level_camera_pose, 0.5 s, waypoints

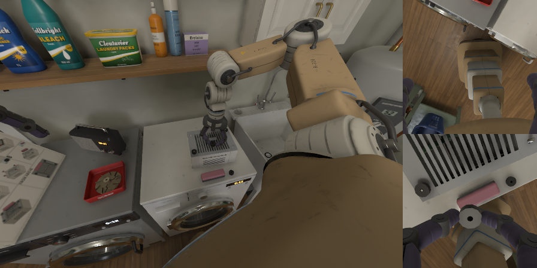R 50 432 390, -1 100 0, 96 1 -26, 21, tips 0 -19 145, 0 19 145. L -339 161 120, 0 100 0, 71 0 71, 126, tips 0 75 146, 0 -74 147. Base. Head -45 44. Camera 646, 0 70 72, 100 0 0
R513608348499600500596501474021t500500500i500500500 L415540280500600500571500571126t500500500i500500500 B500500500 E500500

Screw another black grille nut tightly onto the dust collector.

R537614361500600500579500562006t500511496i500483493
